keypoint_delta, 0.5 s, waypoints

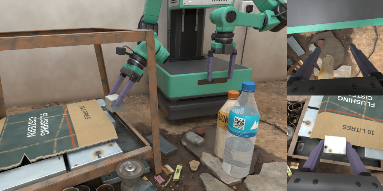R -113 268 666, -55 77 -34, -53 0 85, 55. L 301 235 799, 0 100 0, 98 0 20, 80. Camera 471, -1 36 93, 100 3 0

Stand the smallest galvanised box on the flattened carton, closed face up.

R427514517494500508504500491 L500500500500500500500500500
